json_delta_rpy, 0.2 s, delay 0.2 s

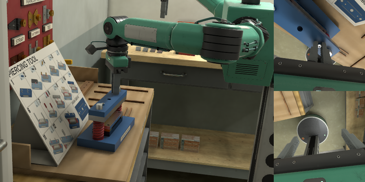R 410 -202 341, 0 1 -100, 0 -100 -1, 110. L 496 428 155, -1 -1 -100, 45 -89 0, 8. Base. Camera 253 1670 566, 13 -94 -31, -99 -16 6

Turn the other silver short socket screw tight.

{"left": {"rotation": {"roll": -0.1, "pitch": 0.0, "yaw": -8.5}, "grip": 0.17}}
